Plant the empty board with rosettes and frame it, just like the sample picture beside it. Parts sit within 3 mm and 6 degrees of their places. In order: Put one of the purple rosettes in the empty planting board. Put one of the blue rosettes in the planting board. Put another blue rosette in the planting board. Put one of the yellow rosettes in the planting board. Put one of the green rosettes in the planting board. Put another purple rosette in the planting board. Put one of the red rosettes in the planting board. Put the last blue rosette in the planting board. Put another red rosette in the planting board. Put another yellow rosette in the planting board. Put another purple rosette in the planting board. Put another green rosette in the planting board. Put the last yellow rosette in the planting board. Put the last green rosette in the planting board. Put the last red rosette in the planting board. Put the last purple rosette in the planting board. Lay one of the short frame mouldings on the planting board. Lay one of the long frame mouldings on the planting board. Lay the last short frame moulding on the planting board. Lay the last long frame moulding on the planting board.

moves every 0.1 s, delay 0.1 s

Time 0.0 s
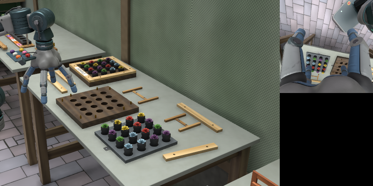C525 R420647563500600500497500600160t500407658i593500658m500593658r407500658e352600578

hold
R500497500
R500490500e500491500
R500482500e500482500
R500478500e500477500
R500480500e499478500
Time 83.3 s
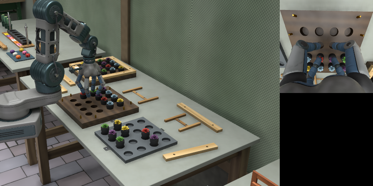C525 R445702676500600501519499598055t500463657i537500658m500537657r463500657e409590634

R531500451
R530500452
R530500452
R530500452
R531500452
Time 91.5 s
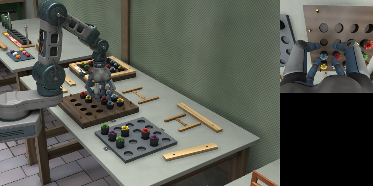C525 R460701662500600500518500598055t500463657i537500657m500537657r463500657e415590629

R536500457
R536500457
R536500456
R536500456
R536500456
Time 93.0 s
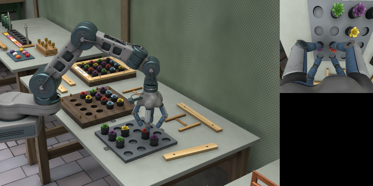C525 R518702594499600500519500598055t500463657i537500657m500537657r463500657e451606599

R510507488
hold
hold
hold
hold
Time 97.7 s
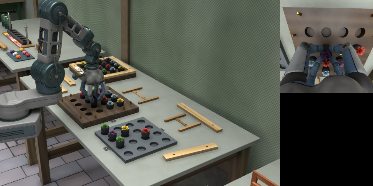C525 R448708673500600500519500598033t500474657i525500657m500526657r473500657e414591636

R499506500i491499497m501492496r510499496
R499511500
R500515500
R500514500
R500510500i491499496m501492497r509499497
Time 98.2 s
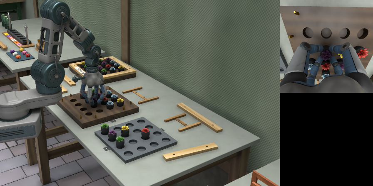C525 R448712673500600500519500598033t500474657i525500658m500526657r473500657e416592639

R500505500
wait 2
R500500500i491499497m501492497r509499497
Ri491499497m501492497r509499497
Ri491499497m501492497r509499497
Ri491499497m501492497r509499497
R500500500i490499497m501492497r509499497
Ri491499497m501492497r509499497
Ri491499497m501492497r509499497
Ri491499497m501492497r509499497
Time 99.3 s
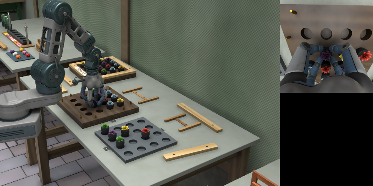C525 R448715673500600500519500598035t500473657i526500658m500527657r472500657e418592641

Rt500504499i494499498m501495498r506499498
Rt500501499i498500499m500498499r502500499
R500501500t500499500i501500500m500501500r499500500
Rt500496500i503500500m500503500r497500500
Rt500495500i507500500m500506500r495500500
Rt500490500i513500499m500510500r490500500
Rt500493500i510500499m500508500r493500500
R500500500
Ri501500500
hold
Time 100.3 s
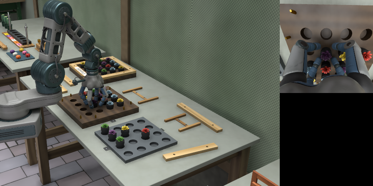C525 R448715673500600500519500598054t500463657i537500657m500536657r463500657e418592641

R500496500
R501481499
R503468494
R508468479
R515477464
R519488455
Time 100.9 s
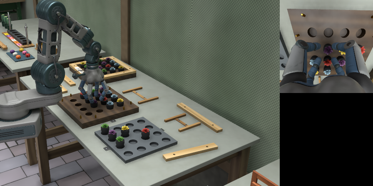C525 R449705670501600500518500598055t500463657i537500657m500537657r463500657e412590632

R520496451
R520499450
R520500450
R520500450
R520500451
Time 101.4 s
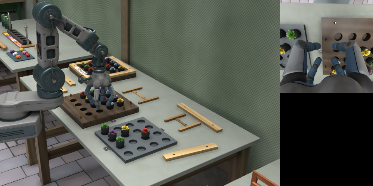C525 R460701644500600500518500598055t500463657i537500657m500537657r463500657e412590617

R520499451
R520500450
R520500450
R520500451
R520500451
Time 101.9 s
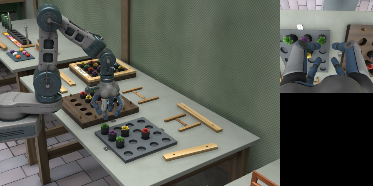C525 R471701618500600500518500598055t500463657i537500657m500537657r463500657e417590607

R521500451
R521500451
R519502453
R515507462
R511510474
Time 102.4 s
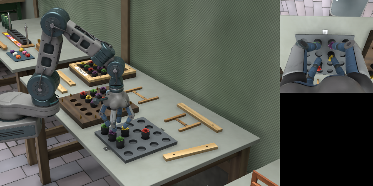C525 R481702595500600500518500598055t500463657i537500657m500537657r463500657e425592596

R505507487
hold
hold
hold
hold
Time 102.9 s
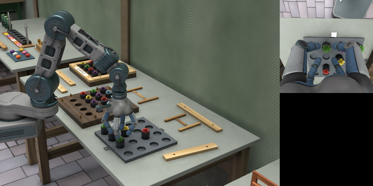C525 R485704585500600500519500598055t500463657i537500657m500537657r463500657e429594592

hold
R501515501t500504500i495500500m500496500r505500500
R501529501
R501530500i495500500r505500500
R500520500t500504500i495500500m500496500r505500500
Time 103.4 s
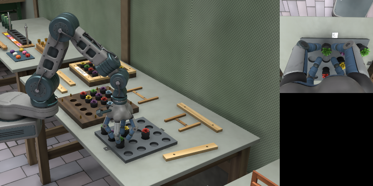C525 R485712586500600500519500598048t500466657i533500657m500534657r467500657e433595592

R499510500t500504500i495500500m500496500r505500500
Ri495500500r505500500
Rt500504500i495500500m500496500r505500500
Rt500504501i495500500m500496501r505500500
Ri499500500r501500500
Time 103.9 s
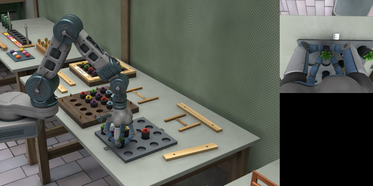C525 R485716586500600500519500598038t500471657i527500658m500529657r473500658e437597592

Rt500499500m500496500
R500499500t500501499i498500499m500499499r502500499
R500495500t500505498i492500497m500495498r508500497
R500482501t500509497i488500495m500491496r512500495
R499469503
R494462515t500507498i489500496r511500496
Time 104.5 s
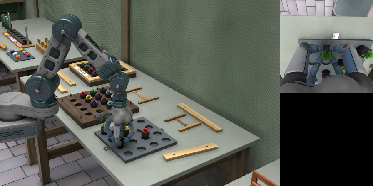C525 R485713586500600500519500598034t500473657i526500658m500526657r474500658e435596592

R489464529
R485475542m500491497
R482488549
R481496552
R480499553
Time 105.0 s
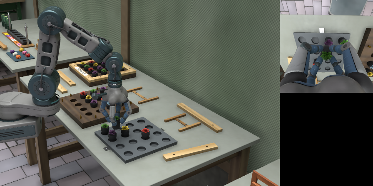C525 R480698599501600500519500598033t500474658i526500658m500526657r474500658e420591600

R480500553
R481500553
R481500553
R481500553
R480500553
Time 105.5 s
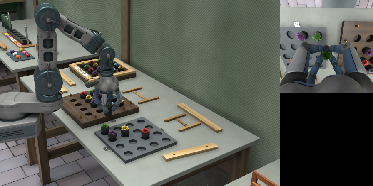C525 R468698630501600499519501598033t500474658i526500658m500526657r474500658e413590611

R481501552
R482508550
R483516546
R489522531
R494523515
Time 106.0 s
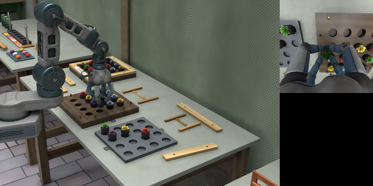C525 R458701657500600499519501598033t500474658i526500658m500526657r474500658e413590624

R498515504
hold
hold
R501500499
hold
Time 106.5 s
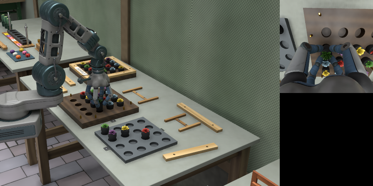C525 R456708661500600500519500598033t500474658i526500658m500526657r474500658e417591629

hold
hold
R500508500
R500517500
R500519500
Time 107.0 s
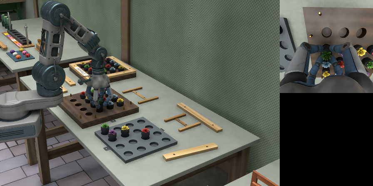C525 R456710660500600500519500598033t500474658i526500658m500526657r474500658e418591630

R500515500
R500508500
R500503500
hold
hold
R500500500
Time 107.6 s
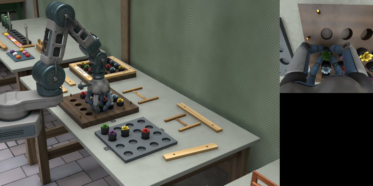C525 R456715660500600500519500598033t500474658i526500658m500526657r474500658e422593634

hold
hold
hold
R500500500
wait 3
Rt500505498i493499497m500494497r507499497
R500501500t500501499i498500499m500498499r502500499
R501501500t500499500i501500500m500501500r499500500
Rt500497500i503500500m500503500r497500500
Rt500495500i506500500m500506500r494500500
R500501500t500489500i511500500m500511500r489500500
Rt500492500i509500500m500508500r492500500
Ri505500500
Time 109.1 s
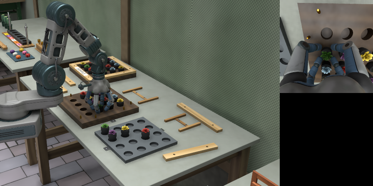C525 R456715661500600500519500598050t500465658i534500658m500534657r466500658e422593634

hold
hold
R500496500
R501481499
R503467495
R511467481
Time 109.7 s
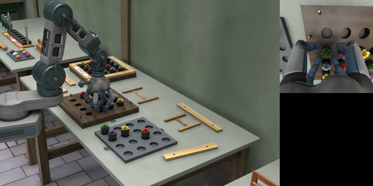C525 R457710660500600500519500598055t500463658i537500658m500537657r463500658e420592632

R520475467
R527487458
R529495455
R529500454
R529500453
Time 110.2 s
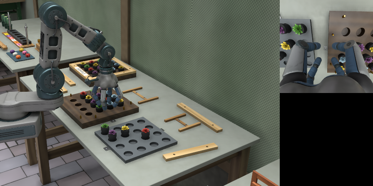C525 R467701644500600500518500598055t500463658i537500658m500537657r463500658e417590619

R529500453
R528500454
R528501454
R527502456
R522507464
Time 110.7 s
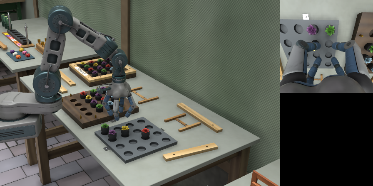C525 R484702617500600500518500598055t500463658i537500658m500537657r463500658e427592609

R515510476
R508507488
hold
hold
hold
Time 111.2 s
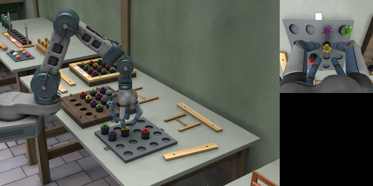C525 R490704608500600500519500598055t500462658i537500658m500537657r463500658e433595604

hold
R499515500t500505500i494500500m500495500r506500500
R499529500
R500530501t500505500i494500500r506500500
R500520501t500505500i494500500m500495500r506500500
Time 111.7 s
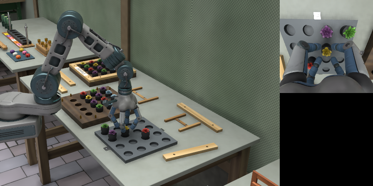C525 R490712608500600500519500598047t500467658i533500658m500533657r468500658e437596605

R500510500t500505500i494500500m500495500r506500500
Rt500505500i494500500r506500500
Rt500505500i494500500m500495500r506500500
Rt500505500i499500499m500495500r501500499
Rt500500499m500495500r501500499
Rt500503499i494500498m500497499r506500498
